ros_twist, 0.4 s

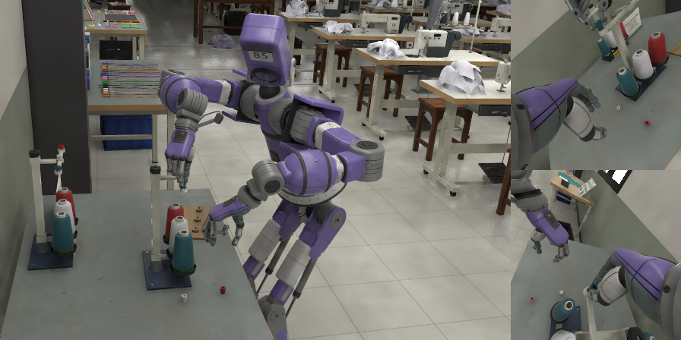R 508 220 333, -1 2 -100, 75 66 1, 3, tips 15 34 124, 16 59 125, 7 45 63, -10 43 56. L 470 390 222, 0 0 -100, -81 59 0, 41, tips 15 -19 124, 24 -75 125, 6 -75 125, -10 -41 66. Base. Camera 1189 1596 985, -52 -77 -37, -84 53 6

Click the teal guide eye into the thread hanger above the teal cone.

right_twist: {linear: {x: -0.002, y: 0.000, z: -0.010}, angular: {x: 0.00, y: 0.00, z: 0.00}}
right_gripper: {position: 0.000}
right_thumb: {thumb_x: 0.000, thumb_y: 0.000, thumb_z: 0.000}
right_index: {index_x: 0.000, index_y: 0.000, index_z: 0.000}
right_middle: {middle_x: 0.000, middle_y: 0.000, middle_z: 0.000}
right_ring: {ring_x: 0.000, ring_y: 0.000, ring_z: 0.000}
left_twist: {linear: {x: 0.000, y: 0.000, z: 0.000}, angular: {x: 0.00, y: 0.00, z: 0.00}}
left_gripper: {position: 0.041}
left_thumb: {thumb_x: 0.000, thumb_y: 0.000, thumb_z: 0.000}
left_index: {index_x: 0.000, index_y: 0.000, index_z: 0.000}
left_middle: {middle_x: 0.000, middle_y: 0.000, middle_z: 0.000}
left_ring: {ring_x: 0.000, ring_y: 0.000, ring_z: 0.000}
cmd_vel: {linear: {x: 0.000, y: 0.000}, angular: {z: 0.000}}
